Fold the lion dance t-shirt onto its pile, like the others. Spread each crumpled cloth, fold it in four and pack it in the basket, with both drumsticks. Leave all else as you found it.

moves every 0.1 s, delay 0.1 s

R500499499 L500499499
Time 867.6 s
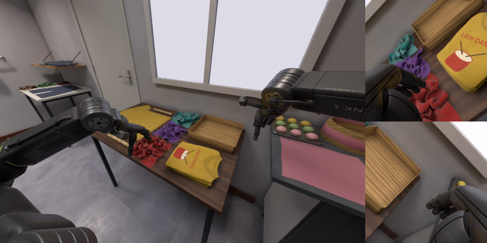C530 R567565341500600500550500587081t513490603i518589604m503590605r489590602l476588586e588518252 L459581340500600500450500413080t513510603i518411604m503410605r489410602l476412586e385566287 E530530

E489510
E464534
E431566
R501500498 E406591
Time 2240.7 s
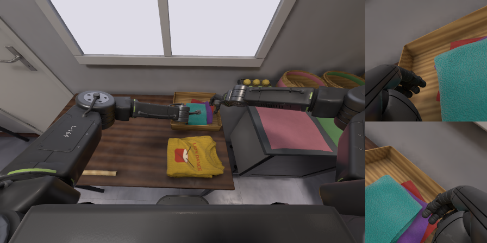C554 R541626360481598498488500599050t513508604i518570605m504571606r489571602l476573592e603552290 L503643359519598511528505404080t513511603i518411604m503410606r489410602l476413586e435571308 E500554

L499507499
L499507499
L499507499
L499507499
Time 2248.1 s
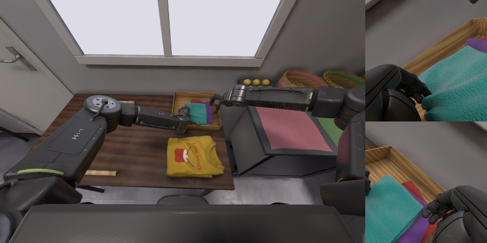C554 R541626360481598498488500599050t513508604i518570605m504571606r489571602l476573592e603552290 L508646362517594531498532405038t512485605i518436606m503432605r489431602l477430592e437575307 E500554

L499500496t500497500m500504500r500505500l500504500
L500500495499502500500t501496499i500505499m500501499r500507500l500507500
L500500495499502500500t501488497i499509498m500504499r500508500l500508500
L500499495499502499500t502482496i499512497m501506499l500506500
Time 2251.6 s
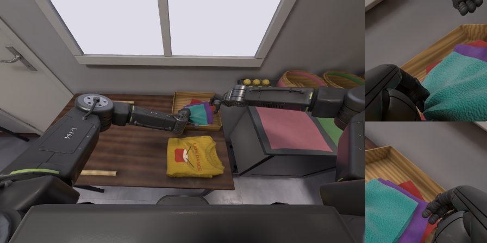C554 R541626360481598498488500599050t513508604i518570605m504571606r489571602l476573592e603552290 L509644357521594526492528404018t512477605i517447605m504446605r489453603l477451592e432573307 E500554

Lt502479493i500512496m500505498
Lt502480493i500512496m500504499r500501500l500501500
Li500513496m500504499r500502500
Lt502482493l500502500
Li499513496m500504499
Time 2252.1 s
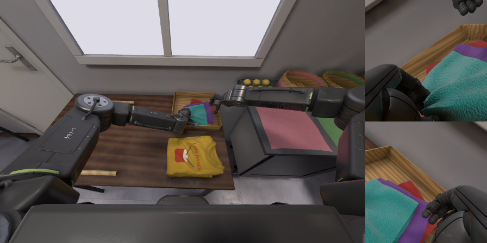C554 R541626360481598498488500599050t513508604i518570605m504571606r489571602l476573592e603552290 L509644357521594526492528404010t513472604i518449605m503450604r489453603l477452592e432573307 E500554

Lt501481493i499513496m500504499r500502500l500502500
hold
Lt502480492i499514495m500505498
Lr500501500l500501500
Lt501479492
hold
Li498514495l499501500
Lm501505498r500501500
Li499515495l500501500
Lt502479492
hold
L499497499498501500500
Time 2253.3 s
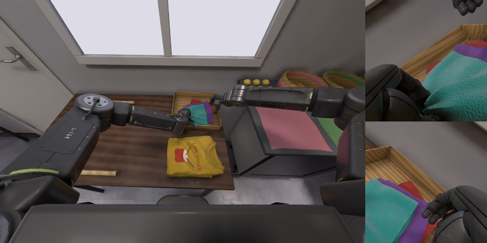C554 R541626360481598498488500599050t513508604i518570605m504571606r489571602l476573592e603552290 L509644357521594526492528404009t513472604i518450606m504452605r489457603l477455592e432573307 E500554

L499495499497501499500l500501500
L499492500496501499500
L498489501495501499500
L498487503494502499500
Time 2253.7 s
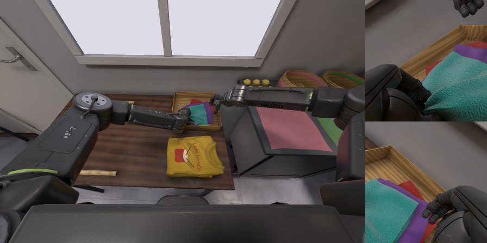C554 R541626360481598498488500599050t513508604i518570605m504571606r489571602l476573592e603552290 L509643357522595523491526404009t514472604i519450606m504452605r489457603l477456592e432572307 E500554

L499486504493502499500m500505498
L499485505493502499500t501478491r500501500e500481504
L499485505493502499500m500505498
L499486505494502499500
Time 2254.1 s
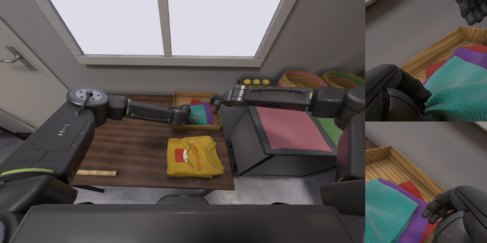C554 R541626360481598498488500599050t513508604i518570605m504571606r489571602l476573592e603552290 L509639358523596516490519402009t514473605i519450606m504452604r489458603l477457592e431568308 E500554

L499487504495502499500
L499490503i498514495
L499494502498501500500m500505498
hold
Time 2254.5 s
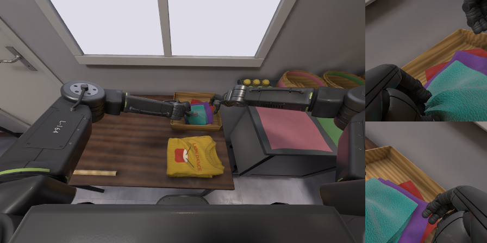C554 R541626360481598498488500599050t513508604i518570605m504571606r489571602l476573592e603552290 L509636359524596511488514402008t513473604i518451606m504452605r489458603l477457592e430563309 E500554

Lt502477491
L500499499i499515494
hold
hold
R498498499 L499496503499500500500
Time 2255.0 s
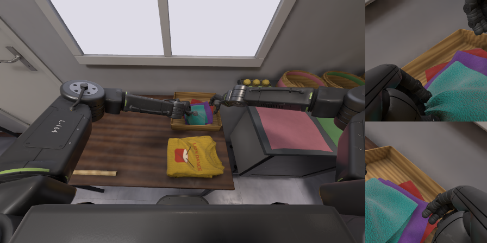C554 R541626360481598498488500599050t513508604i518570605m504571606r489571602l476573592e603552290 L509635360524597510488513402008t513472605i519451606m503452605r489458603l477457592e431563309 E500554

R497497500 L499493508498501500500
R495495501 L498488515497501499500m500505498
R494495502500500499500 L498486519496502499500
R493495503 L498483523496501499500l500501500
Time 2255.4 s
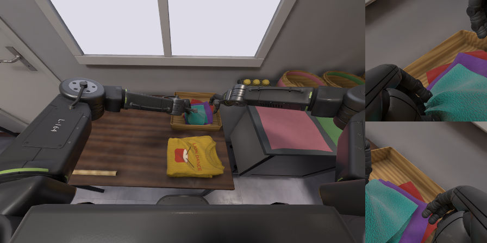C554 R540625360481598498488500599050t513508604i518570605m504571606r489571602l476573592e603552291 L508634362524597509487512402008t513472605i519451606m503453605r489458603l477457592e431561309 E500554

R492495504 L497483526497501499500m501505498e510486503
R492496504 L497484527e512488503
R492496505 L497485527498500498500e513490503
R493497505 L497487524e513493503
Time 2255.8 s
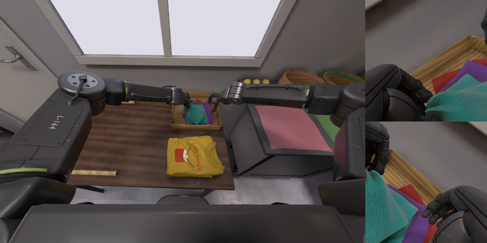C554 R538624361482598498488500599050t513508604i518570605m504571606r489571602l476573592e601551292 L508630369525597504486508401008t513472605i519451606m503453605r489458603l477457592e433557310 E500554

R494498504 L497489521
R496498503 L497493514
R497499501
L499498502
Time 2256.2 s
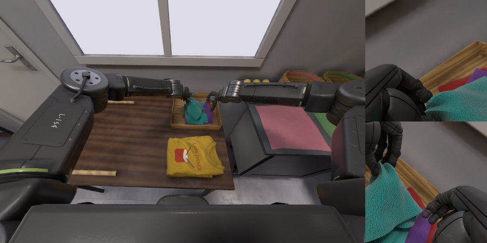C554 R536623363482598498488500599050t513508604i518570605m504571606r489571602l476573592e599551293 L507626376526596503486507401008t513472605i520451606m504453605r489458603l477457592e436555310 E500554

hold
hold
hold
hold
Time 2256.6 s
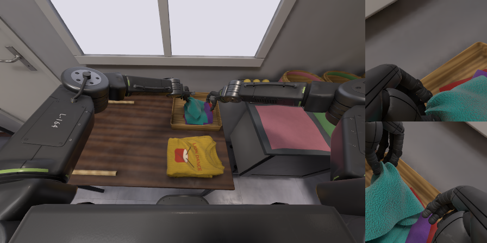C554 R536623363482598498488500599050t513508604i518570605m504571606r489571602l476573592e599551294 L507626377526596503487507401008t513472605i520451606m504453605r489458603l477457592e437555310 E500554

hold
hold
hold
hold
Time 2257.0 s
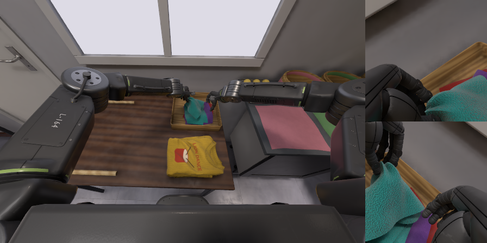C554 R536624363482598498488500599050t513508604i518570605m504571606r489571602l476573592e599551294 L507626377526596503487507401008t513472605i520451606m504453605r489458603l477457592e437555310 E500554

hold
R500497498 L499493499
R502496498 L499487499501501500500
R503494497e502495498 L499479498
R504494496501500501500e504496497 L499475498502501499500
R504492496 L498470498503500499500
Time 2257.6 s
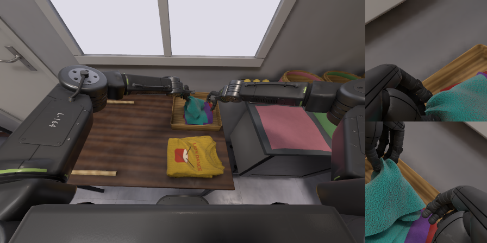C554 R537623363482598498488500599050t513508604i518570605m504571606r489571602l476573592e599551293 L507623377526596504486508401008t513472605i520451606m504453605r489458603l477457592e436553310 E500554

R505492496502500501500 L498468498503500499500
R506491496 L498466498503500499500
R506491495502500500500 L498464497503500499500
R506489495502499500500 L498462494504500499500
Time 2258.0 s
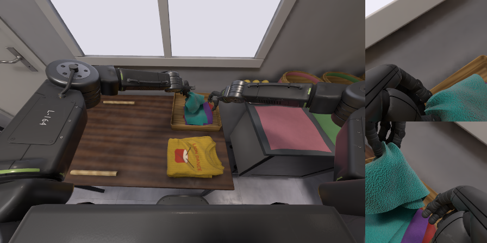C554 R538622362481598499488498599050t513508604i518570605m504571606r489571602l476573592e601551292 L507615377527596507486511402008t514472605i520451606m504453605r489458603l477457592e433549310 E500554

R506489494503500501500 L497461490504500500500e488476494
R505488494503500501500e507496493 L497460485505500499500
R505489494503500501500 L497460482505501500500r500501500
R505488494503500500500 L497460480505501499500
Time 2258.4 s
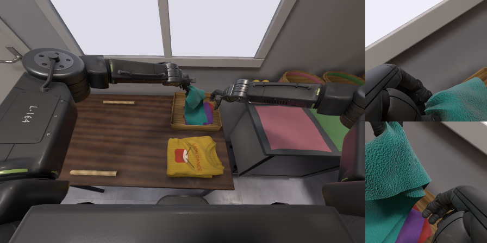C554 R540618361480598502488496599050t513508604i518570605m504571606r489571602l476573592e604549289 L507603375528595511487515402007t514472605i520451606m504453605r489458603l477457592e430542309 E500554

R504488494 L497460479504500499500
R505488495502500500500 L496461478504500499500
R504488495503500500500 L497462478504500499500e487477490
R504488495 L497463480504501500500e488478490
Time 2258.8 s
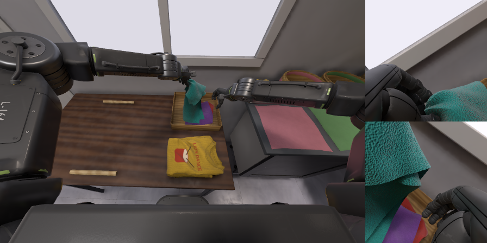C554 R542615360480598504488493599050t513508604i518570605m504571606r489571602l476573592e607547287 L506592370528595515487519403007t514472605i520451606m504453605r489459603l477457592e424535306 E500554

R504488494503500500500 L497464482504500500500e490479490
R503489494503500501500 L496465485e491482491
R503489495 L495466488503500500500e492483491
R502490495502500501500 L495468491e492485491
